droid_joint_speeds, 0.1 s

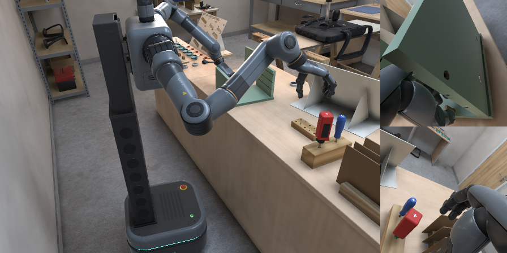R joints 8 65 6 121 45 -81 41, 559 -422 338, 12 -3 -99, 96 -26 13, 67, tips 17 5 124, 27 88 125, 6 88 124, -16 89 121. L joints 63 86 -98 106 126 -21 -58, 489 322 51, 1 1 -100, -55 84 0, 18, tips 17 -29 123, 25 -64 125, 6 -64 124, -13 -40 67. Torso joints 684. Base. Camera -34 -1237 814, 15 83 -54, 97 -22 -6

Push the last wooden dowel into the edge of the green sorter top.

[0.00, 0.00, 0.00, 0.00, 0.00, 0.00, 0.00, 0.31, 0.000, 0.000, 0.000, 0.000, 0.000, 0.000, 0.000, 0.000, 0.000, 0.000, 0.000, 0.000, 0.08, 0.07, 0.03, 0.05, -0.03, -0.09, 0.08, 0.81, 0.000, 0.000, 0.000, 0.000, 0.000, 0.000, 0.000, 0.000, 0.000, 0.000, 0.000, 0.000, 0.000, 0.000, 0.000, 0.00]
